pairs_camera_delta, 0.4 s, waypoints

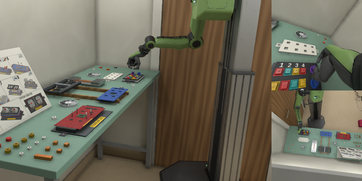R -19 -138 1901, -13 97 20, -72 -23 66, 7, tips 17 30 107, 18 61 108, 6 44 74, -10 40 66. Base. Camera 454, 3 -96 -28

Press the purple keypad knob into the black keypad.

position x=-2 y=+10 z=+1 grip=-4 thumb thumb_x=+0 thumb_y=+1 thumb_z=+0 index index_x=+0 index_y=-4 index_z=-1 middle middle_x=+0 middle_y=+0 middle_z=+0 ring ring_x=+0 ring_y=+0 ring_z=+0 | base forward=+0 left=+0 turn_left=+0.0
